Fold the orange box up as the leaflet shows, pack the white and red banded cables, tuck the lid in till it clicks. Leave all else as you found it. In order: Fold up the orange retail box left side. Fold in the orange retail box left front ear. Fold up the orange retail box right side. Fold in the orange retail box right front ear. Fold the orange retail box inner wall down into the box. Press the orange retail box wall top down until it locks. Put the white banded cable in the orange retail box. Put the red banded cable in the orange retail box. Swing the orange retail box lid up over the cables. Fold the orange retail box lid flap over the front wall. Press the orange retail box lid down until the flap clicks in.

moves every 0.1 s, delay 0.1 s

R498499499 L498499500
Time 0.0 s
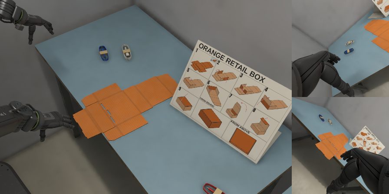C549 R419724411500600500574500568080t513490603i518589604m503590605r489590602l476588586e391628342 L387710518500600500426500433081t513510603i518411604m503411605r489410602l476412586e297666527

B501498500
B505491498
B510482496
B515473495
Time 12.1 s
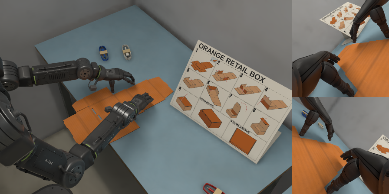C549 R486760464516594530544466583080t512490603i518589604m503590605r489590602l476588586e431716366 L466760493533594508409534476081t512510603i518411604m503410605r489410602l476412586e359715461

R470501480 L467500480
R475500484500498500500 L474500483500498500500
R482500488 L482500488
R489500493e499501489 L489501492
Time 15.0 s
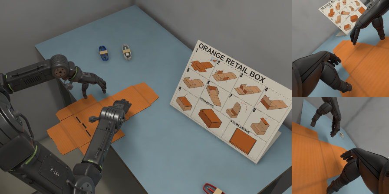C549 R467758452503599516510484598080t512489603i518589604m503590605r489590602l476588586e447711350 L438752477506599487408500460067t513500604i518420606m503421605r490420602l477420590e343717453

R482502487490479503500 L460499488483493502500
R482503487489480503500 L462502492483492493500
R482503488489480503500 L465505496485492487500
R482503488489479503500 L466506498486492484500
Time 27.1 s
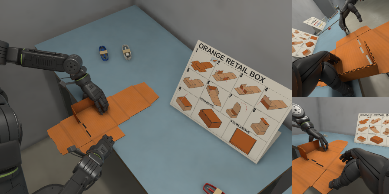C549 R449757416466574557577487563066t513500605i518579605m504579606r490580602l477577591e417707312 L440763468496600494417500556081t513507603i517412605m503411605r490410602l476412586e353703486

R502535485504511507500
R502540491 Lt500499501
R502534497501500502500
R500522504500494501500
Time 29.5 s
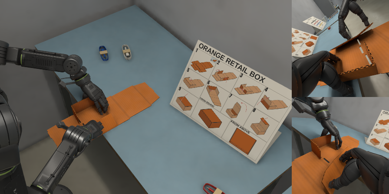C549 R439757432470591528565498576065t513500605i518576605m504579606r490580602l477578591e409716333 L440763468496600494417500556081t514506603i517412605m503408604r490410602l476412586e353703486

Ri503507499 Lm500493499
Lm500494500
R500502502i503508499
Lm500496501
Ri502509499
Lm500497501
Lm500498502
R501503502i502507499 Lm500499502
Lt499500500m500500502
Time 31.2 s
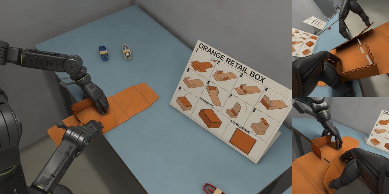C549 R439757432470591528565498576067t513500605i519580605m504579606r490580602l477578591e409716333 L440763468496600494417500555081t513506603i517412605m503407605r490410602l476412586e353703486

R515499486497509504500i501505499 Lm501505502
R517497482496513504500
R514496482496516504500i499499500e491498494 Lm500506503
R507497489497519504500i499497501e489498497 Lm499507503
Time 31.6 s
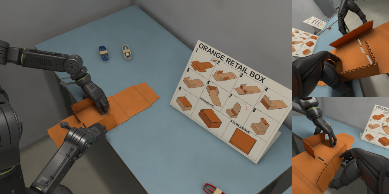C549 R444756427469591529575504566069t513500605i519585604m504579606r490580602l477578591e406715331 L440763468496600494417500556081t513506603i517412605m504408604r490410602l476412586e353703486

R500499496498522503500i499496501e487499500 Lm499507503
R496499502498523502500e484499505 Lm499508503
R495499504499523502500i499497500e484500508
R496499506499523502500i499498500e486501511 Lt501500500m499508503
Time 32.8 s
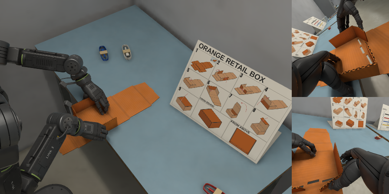C549 R448755436491590543599511498068t513498604i518579605m504579606r490580602l477579590e402718345 L440763468496600494417500556081t514507603i517412605m504408605r490410602l476412586e353703486

R526501513500487498500e543504501 Lm499512503
R525501509500481498500t502503501e554501490 Lt499500500
R522501505500481498500e550498488 Lm499513503
R514500502500486499500t500503501
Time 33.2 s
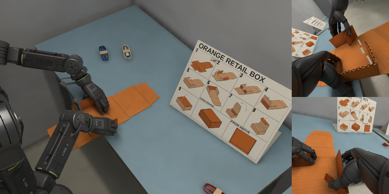C549 R455755439485590541598509516067t514499604i517579605m504579606r490580602l477579590e417718344 L441763468496600494417500556081t513507603i517412605m503409605r490410602l476412586e353703486

hold
Lm499513503
R500495501t499502500
R500478501t498502500 Lm500513503
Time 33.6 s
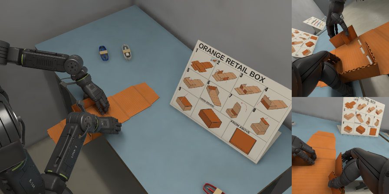C549 R456754439483590539597508522065t514501605i517579605m504579606r490580602l477579590e421718343 L441763468496600494417500556081t513507603i517412605m503409605r490410602l476412586e353703486

R500467501t498501500i501500500
R500472500t498500500
Rt499499500 Lm499514503
R500496500t500498500 Lt501500500
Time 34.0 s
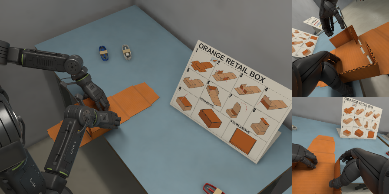C549 R456746439483590540597508522065t512501605i518579605m504579606r490580602l477579590e421718344 L441763468496600494417500556081t513507603i517412605m503409605r490410602l476412586e353703486

hold
hold
hold
hold
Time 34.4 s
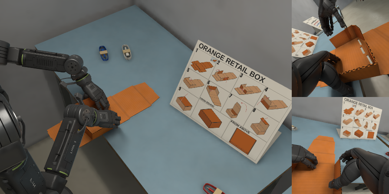C549 R456746439483590540597508522066t513499605i518579605m504579606r490580602l477579590e421718344 L441763468496600494417500556081t514507603i517412605m503409605r490410602l476412586e353703486

hold
Lm500515504
hold
hold
Lt499500500
hold
hold
Lm499515502
hold
hold
hold
hold
hold
hold
Lt501500500
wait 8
Lm499515502
Lt499500501
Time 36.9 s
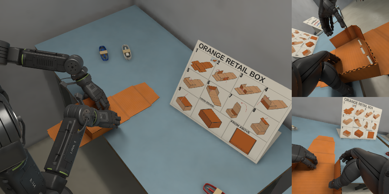C549 R456746439483590540597508522066t513499605i518579605m504579606r490580602l477579590e421718344 L441763468496600494417500556081t514507603i517412605m503410605r490410602l476412586e353703486

hold
Lt499499500
hold
hold
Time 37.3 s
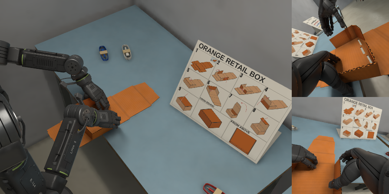C549 R456746439483590540597508522066t513499605i518579605m504579606r490580602l477579590e421718344 L441763468496600494417500556081t513506603i517412605m503410605r490410602l476412586e353703486

Lm500515502
Lt501500500
hold
hold
hold
Lm499515503
hold
hold
Lm500516503
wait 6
Lm499516503
Lm499516503
Lm499516504
Lt499500500
hold
R499500499500499499500t500497500i500503500m500504500r500503500l500504498
R491499493499494496500t500491499i500506501m500509500r500507500l500506497
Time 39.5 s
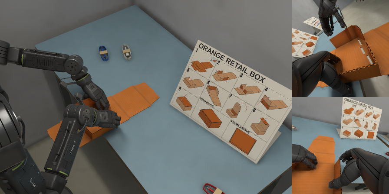C549 R456746439483590540597508522067t513499605i518579605m504579606r490580602l477579590e421718344 L441763468496600494417500556081t513507603i517412605m503410606r490410602l476412586e353703486

R482498486498487493500t500491498i500509499m500510499r500510500l500506497
R475497481497483491500l500506497
R472497479497481490500t500497499m500503500l499506497e506492466 Lt501500500m499516502
R471498479497481489500e507490466
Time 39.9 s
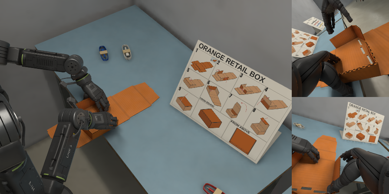C549 R450745434486593535593501536080t513490603i518588604m504589605r490590602l477585587e421716334 L441763468496600494417501556081t513507603i517412605m503410606r490410602l476412586e353703486

R472498480498480489500e507489467
R472498479497480490500e506487469 Lm500516502
R472497479497481490500e506487470
R473498479497481490500
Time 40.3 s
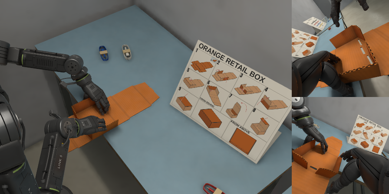C549 R440744426491595529581490557080t512489603i518589604m503590605r490590602l476588586e424712323 L441763468496600494417500556081t513507603i517412605m503411605r490410602l476412586e353703486

R475500480498480490500
R480504480500480492500 Lm500515502
R486508481501479494500
R493513482503479497500
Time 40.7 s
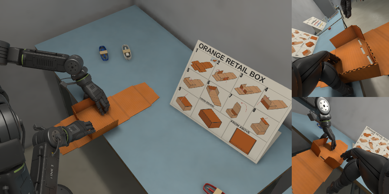C549 R432744418496596526564482575080t512489603i518589604m503590606r490590602l476588586e428706313 L441763468496600494417500556081t513507603i517412605m503410605r490410602l476412586e353703486

R498515483504478498500
R501517483505478499500
R502517483505478500500
R503518483504478500500
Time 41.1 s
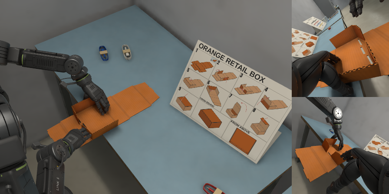C549 R431750412492595529541477588080t513489603i518589604m503590606r490590602l476588586e438697306 L441763468496600494417500556081t513507603i517412605m503411605r490410602l476412586e353703486

R503518483504479500500
R503518484505479499500
R502518484505479499500
R502519484505479499500
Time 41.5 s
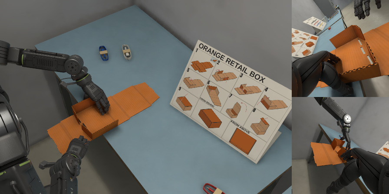C549 R431756406485594531516471594080t513489603i518589604m503590606r490590602l476588586e448690305 L441763468496600494417500556081t513507603i517412605m503411605r490410602l476412586e353703486

R501522485506480499500
R498527489511484500500
R494533493515489501500
R489537498519495503500 Lt499500500
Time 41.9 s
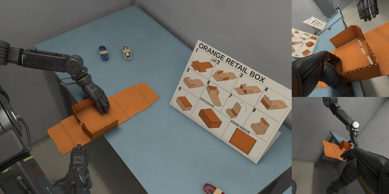C549 R430766401478589539494459591080t513489603i518589604m503590606r490590602l476588586e451690307 L441763468496600494417500556081t514507603i517412605m504411605r490410602l476412586e353703486

R486538502520500503500 Lm499514503
R481537510519504503500
R477535518517508503500
R472530528513511502500 Lm500514503
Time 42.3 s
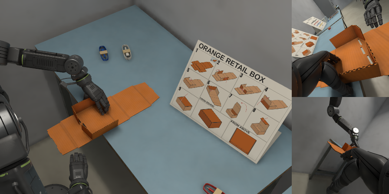C549 R426777404475578557496440580080t513489603i518589604m503590606r490590602l476588586e435704314 L441763468496600494417500556081t513507603i517412605m503410605r490410602l476412586e353703486

R471523532509512501500
R478503526505509500500
R488483515 L496509501t501500500
R497469508499502499500
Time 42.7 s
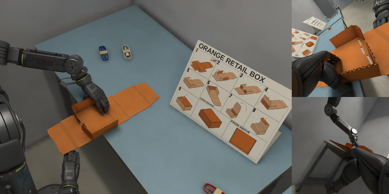C549 R417782414482571569506431572080t513489603i518589604m503589606r490590602l476588586e423711320 L441763468496600494417500556081t513507603i517412605m503410605r490410602l476412586e353703486

R501465507499500498500
R503465509498499496500
R505465511498498496500m500501499
R509466512497496495500
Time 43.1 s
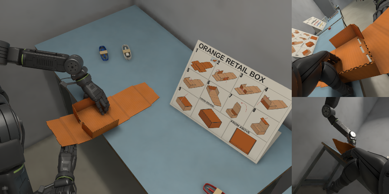C549 R418769416485573567504433574080t513489603i518589604m503589606r490589603l476588586e425707313 L441763468496600494417500556081t513507603i517412605m503410605r490410602l476412586e353703486

R513467513496495494500
R517470515495494493500
R519473517495494492500
R522476519494493491500 Lm500515502
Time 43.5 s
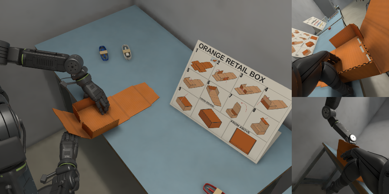C549 R423758421486578561494438578080t513489603i518589604m503590605r490590602l477586587e437703313 L441763468496600494417500556081t513507603i517412605m503410605r490410602l476412586e353703486

R524479520492493492500l499503498
R527483522490493493500
R528487522489493495500
R529493523489493497500l498503498
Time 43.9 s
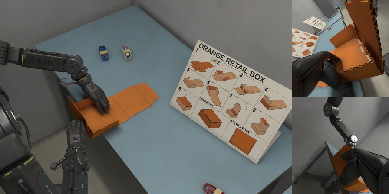C549 R430752427489584553483446582080t513489603i518589604m503590605r490590602l478586587e456697321 L441763468496600494417500556081t513507603i517412605m503410605r490410602l476412586e353703486

R529499522489493498500l497504498
R527504521490495498500r498502500l497504498
R522506518492498498500r495501500l499502499 Lm500515503
R516505516494500499500r495500500l500499500
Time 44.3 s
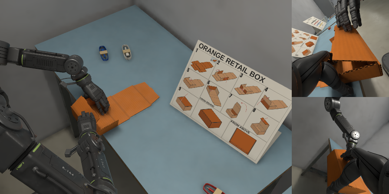C549 R439752434488590543475456586080t513489603i518589604m504591605r493591602l476589585e471689334 L441763468496600494417500556081t513507603i517412605m503410605r490410602l476412586e353703486

R511505516r496499500
R509507515497501500500m498498501r497499500
R507509514497502500500 Lm500515503
R504510508495508499500m498497502
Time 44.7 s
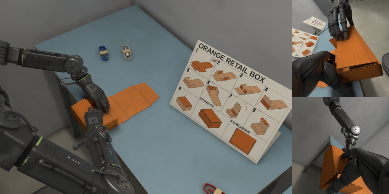C549 R443753439489591539475459588080t513489603i518589604m504592604r488590602l476588585e474688340 L441763468496600494417500556081t513507603i517412605m503410605r490410602l476412586e353703486

R500511502493514499500m498496502r501500500
R496510496493519499500r502500500
R494509494493521499500i499499500 Lt499501501
R493508494493522499500m500495501 Lt499503501
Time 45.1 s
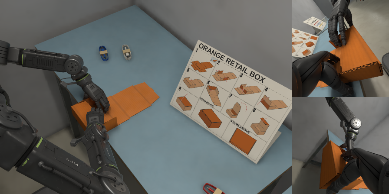C549 R443756439495594535489465593080t513489603i519592603m503593605r489590602l476588585e466696336 L441763468496600494417500556081t513507603i517412605m503410605r490410602l476412586e353703486

R493508496493522500500i498495501m500492501 Lt499503500
R493508497493522500500i498493503m500489502
R494509498493522501500i498492503m499487502e468522500
R493509499492522501500i498490504m499485503 Lt501498501
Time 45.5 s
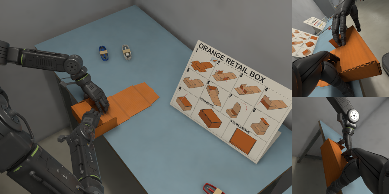C549 R440756438504595530515470594080t513489603i519595602m504598603r489591602l476588585e454704333 L440763468496600494417500556081t512513602i517412605m503408605r490410602l476412586e353703486

R493510500492523502500i498488504m499483503r500499501 Lt501497501m500518502
R492510501492523503500i497487504m499482503r500498501
R493511501491523503500i497486504m499481503 Lm501518502
R492511501491522503500i497486504m499481502
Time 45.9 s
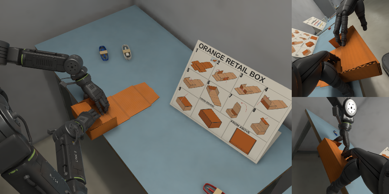C549 R437756439508597524540475588080t513489603i519593602m504594604r489590602l476588585e443711335 L441763468496600494417500556081t513510603i517412605m503410605r490410602l476412586e353703486

R492511501491522503500i497486504m499481502
R491511500491523504500i497485504m499481502e469514520
R491510500491522504500i497484504m500483502
R493503502494515502500i499491502m500494501r500501500
